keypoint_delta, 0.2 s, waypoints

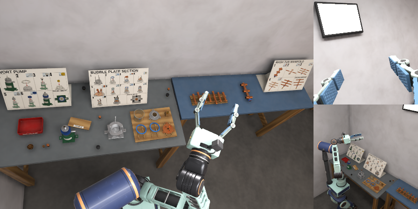R 332 636 381, 38 -16 91, 92 -5 -39, 95. Base. Camera 1598, 16 86 48, 98 -18 0

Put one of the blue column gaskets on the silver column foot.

R493519563502527501502525501 B500500500
